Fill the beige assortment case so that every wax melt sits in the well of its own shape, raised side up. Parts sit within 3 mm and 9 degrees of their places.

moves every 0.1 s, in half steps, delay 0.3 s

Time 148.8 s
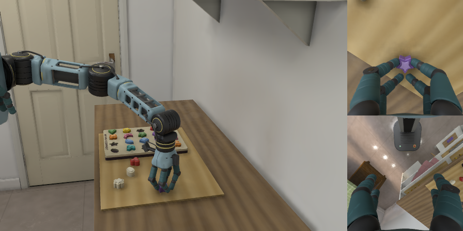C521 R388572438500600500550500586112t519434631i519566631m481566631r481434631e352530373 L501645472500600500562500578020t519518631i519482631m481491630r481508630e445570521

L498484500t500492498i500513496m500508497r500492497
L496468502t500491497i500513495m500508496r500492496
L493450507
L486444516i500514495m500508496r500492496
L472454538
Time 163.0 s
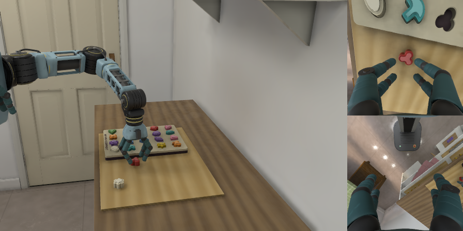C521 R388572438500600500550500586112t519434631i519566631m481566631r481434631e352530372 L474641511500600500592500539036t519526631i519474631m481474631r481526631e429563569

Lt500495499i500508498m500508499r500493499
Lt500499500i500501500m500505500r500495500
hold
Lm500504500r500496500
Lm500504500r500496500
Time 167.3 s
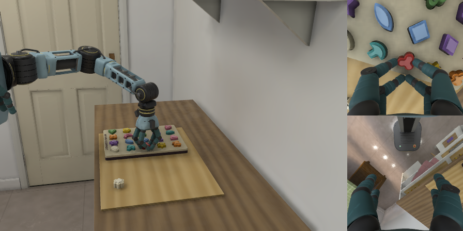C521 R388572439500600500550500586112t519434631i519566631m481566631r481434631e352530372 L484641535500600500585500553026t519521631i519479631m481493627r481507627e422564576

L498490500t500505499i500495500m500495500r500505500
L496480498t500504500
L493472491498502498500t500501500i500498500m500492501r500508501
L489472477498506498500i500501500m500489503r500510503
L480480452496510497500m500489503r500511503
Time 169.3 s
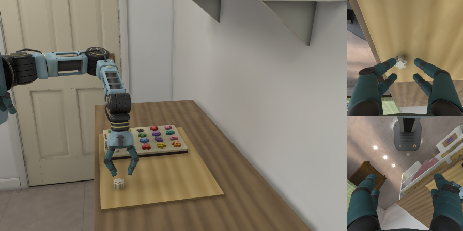C521 R388572438500600500550500586112t519434631i519566631m481566631r481434631e352530373 L465637481503597475599500511035t519525632i519475631m481475631r481525631e434563562

hold
hold
L498510500
L498522500500502500500
L496528498
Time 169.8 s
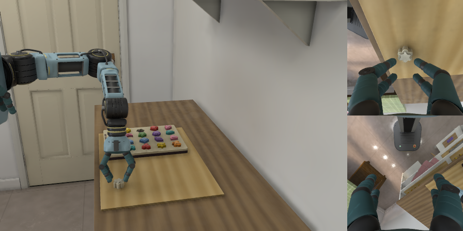C521 R388572439500600500550500586112t519434631i519566631m481566631r481434631e352530373 L463638475502596473600500507035t519525632i519475631m481475631r481525631e436564559

L496526498t500494500i500506500m500506500r500495500
L496516500m500511500
L498506500t500494500m500507500r500495500
L498500500t500499500i500501500m500505500r500495500
Lt500500499m500503500r500495500
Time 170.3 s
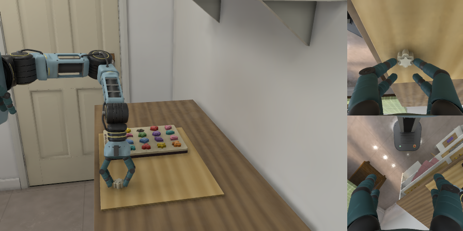C521 R388572439500600500550500586112t519434631i519566631m481566631r481434631e352530373 L463643475501596473600500506030t519523632i519477631m481477631r481524631e436565558

Lt500497499i500502499m500501500r500497500
Lt500493498i500508498m500505498r500496498
Lt500490497i500513496m500509496r500492496
Lr500492497
Lt500492498m500506498
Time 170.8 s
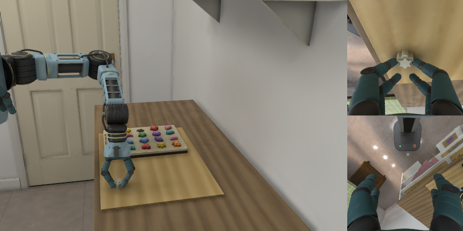C521 R388572438500600500550500586112t519434631i519566631m481566631r481434631e352530373 L463643475502596473600500506028t519522631i519477632m481484631r481517631e436566558

Lr500498499
L498490500t500491498i500515495m500503499r500497499
L498478500i500516495m500503499r500497499
L498460502t500491497m500503499
L497446508500502500500
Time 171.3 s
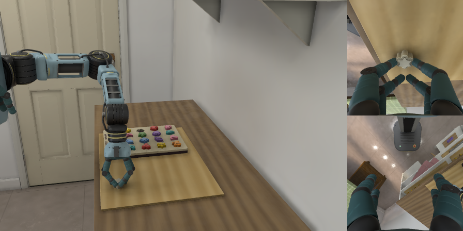C521 R388572439500600500550500586112t519434631i519566631m481566631r481434631e352530373 L463644475502596473600500506026t519520631i519478631m481492628r481510628e436566558

L497448529500510500500
L500460554500520500500
L502478582500528500500
L504490604500536500500
L504496618500540500500
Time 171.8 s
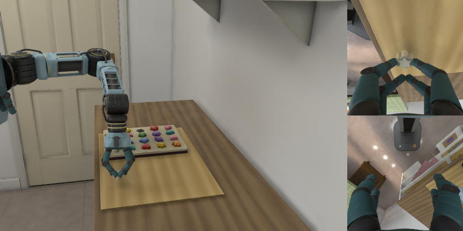C521 R388572438500600500550500586112t519434631i519566631m481566631r481434631e352530373 L463635478501596472600500503026t519520631i519478631m481494627r481508628e435564561

L505498624500542500500
L505500626502544500500
L505500626502544500500
L505498626502544500500
L505498626500544500500
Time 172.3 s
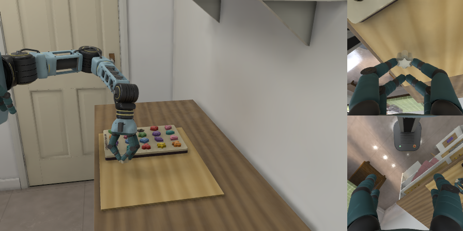C521 R388572439500600500550500586112t519434631i519566631m481566631r481434631e352530372 L464633501494596472597500476026t519520631i519478631m481494627r481508628e424564575

L505498628500544500500
L505500628502544500500e466504518
L507500628502544500500e473506513
L507498628502544500500e479506509
L507498628502544500500e485502508
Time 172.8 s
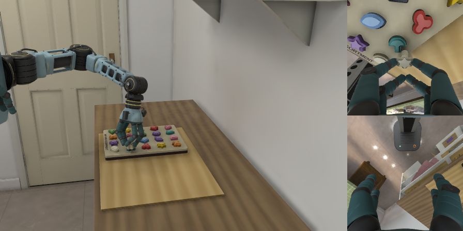C521 R388572439500600500550500586112t519434631i519566631m481566631r481434631e352530372 L466633529485596476584499446026t519520631i519478631m481494627r481508628e412563583

L507498628502544500500e492502503
L507500628502544500500e496504500
L507500628502544500500
L506502620502540500500
L504506602502536500500
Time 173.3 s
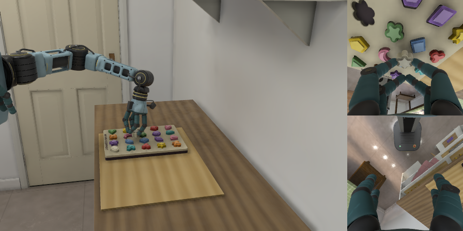C521 R388572439500600500550500586112t519434631i519566631m481566631r481434631e352530372 L468633557478596481563499422026t519520631i519478631m481494627r481508628e407564586

L503512574504526500500
L501514544504516500500
L500514520
L501512506
L498508502
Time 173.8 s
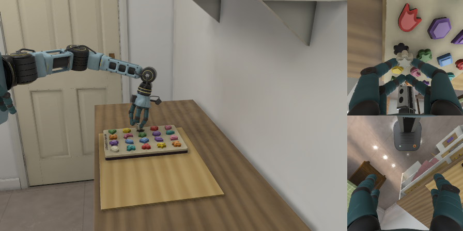C521 R388572439500600500550500586112t519434631i519566631m481566631r481434631e351530372 L469635579474596488541499409026t519520631i519478631m481494627r481508628e408564586

hold
hold
hold
hold
L498500498500502500500
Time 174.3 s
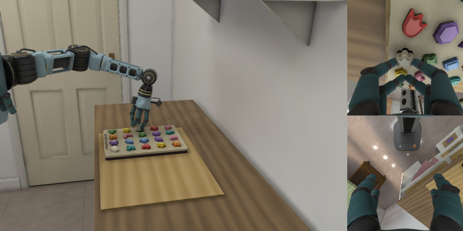C521 R388572439500600500550500586112t519434631i519566631m481566631r481434631e351530372 L469637581474596489539500408026t519520631i519478631m481494627r481508628e409564585

L498504498
L498508498
L498510498
L498510498
L498508500
L498506500
hold
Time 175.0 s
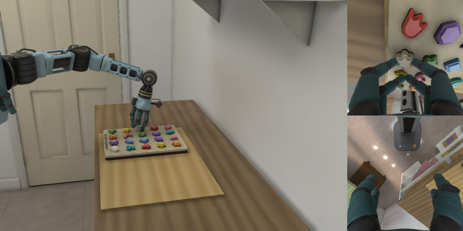C521 R388572439500600500550500586112t519434631i519566631m481566631r481434631e351530372 L469639581474596489538500408026t519520631i519478631m481494627r481508628e410564585

hold
hold
hold
L496500498t500496499i500508498m500501500r500499500
Lt500499500i500499500m500501500r500501500
Lt500502500i500498500m500498500r500502500
